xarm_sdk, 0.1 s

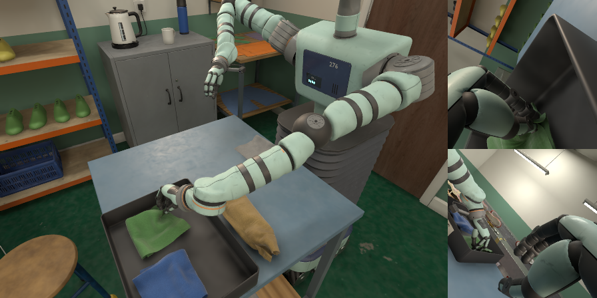R 438 -193 204, 47 36 -81, 63 50 59, 30, tips 13 18 104, 17 61 105, 3 61 105. L 725 43 28, 32 -23 -92, -28 90 -33, 0, tips 9 -33 105, 18 -38 104, 4 -44 106. Base. Camera 821 516 576, -41 -68 -60, -85 52 -1
right.set_servo_cartesian([438.2, -192.9, 203.8, 143.8, 0.3, 128.3])
right.set_gripper_position(315)
right.move_thumb(12.9, 18.1, 104.3)
right.move_index(17.3, 60.6, 104.9)
right.move_middle(3.4, 60.6, 105.1)
left.set_servo_cartesian([725.2, 42.5, 28.3, -160.2, 12.9, -157.8])
left.set_gripper_position(0)
left.move_thumb(9.5, -32.8, 104.9)
left.move_index(18.3, -37.9, 104.1)
left.move_middle(4.0, -43.9, 106.0)
base.move(0.0, 0.0, 0.0)

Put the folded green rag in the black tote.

right.set_servo_cartesian([438.3, -192.3, 203.8, 143.8, 0.3, 128.3])
right.set_gripper_position(314)
right.move_thumb(12.7, 18.0, 104.1)
right.move_index(17.3, 60.4, 104.8)
right.move_middle(3.3, 61.4, 105.2)
left.set_servo_cartesian([723.8, 44.7, 28.7, -161.7, 13.4, -159.2])
left.set_gripper_position(4)
left.move_thumb(15.4, -56.6, 94.7)
left.move_index(15.3, -25.1, 97.6)
left.move_middle(4.2, -35.2, 101.4)
base.move(0.0, -0.1, 0.0)
